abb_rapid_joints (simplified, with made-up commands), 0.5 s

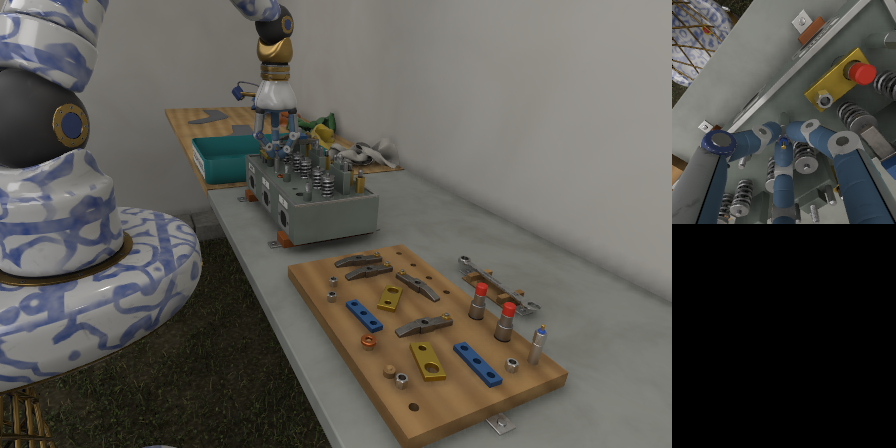R joints -52 30 -20 98 12 55 12, 440 286 121, 0 0 -100, 96 27 0, 7, tips 0 -12 146, 10 5 146, -10 6 146. Torso joints 515. Base. Camera 163 -577 354, 41 82 -41, 90 -43 4
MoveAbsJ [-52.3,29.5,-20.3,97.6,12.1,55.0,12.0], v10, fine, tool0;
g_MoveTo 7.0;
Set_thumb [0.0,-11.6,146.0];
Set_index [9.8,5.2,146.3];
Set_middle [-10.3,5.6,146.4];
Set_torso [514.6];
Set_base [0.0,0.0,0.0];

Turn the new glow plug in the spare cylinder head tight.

MoveAbsJ [-62.0,32.1,-33.8,97.4,20.8,56.7,69.2], v150, fine, tool0;
g_MoveTo 0.0;
Set_thumb [0.0,-1.5,140.3];
Set_index [-3.9,-2.0,137.8];
Set_middle [3.9,-2.6,137.7];
Set_base [-0.1,0.1,0.0];
